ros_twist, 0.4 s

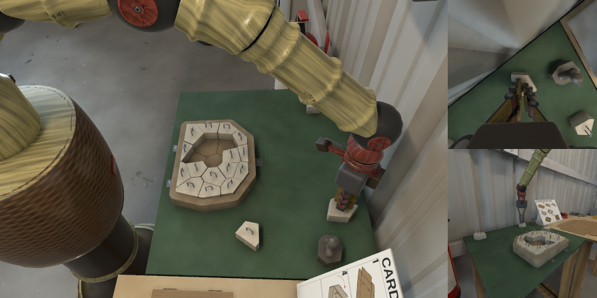R 732 -257 52, -1 0 -100, -78 -63 1, 3. Base. Camera 436 -567 780, 7 60 -80, 97 -23 -9

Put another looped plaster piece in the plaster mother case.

twist: {linear: {x: -0.129, y: 0.159, z: 0.140}, angular: {x: 0.00, y: -0.01, z: 1.13}}
gripper: {position: 0.000}
cmd_vel: {linear: {x: 0.000, y: 0.000}, angular: {z: 0.000}}
